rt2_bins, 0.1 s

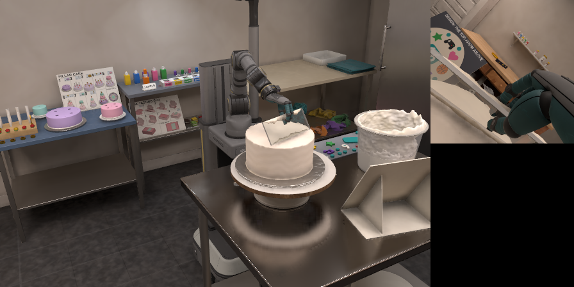R 618 -89 324, 39 6 -92, 92 10 39, 0, tips 10 26 105, 18 37 100, 3 40 101. Base. Camera 1791 -907 895, -83 37 -42, 42 90 -4

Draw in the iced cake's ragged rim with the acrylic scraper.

0 136 134 129 128 125 139 255 128 128 128 128 128 128 128 128 128 128 128 128
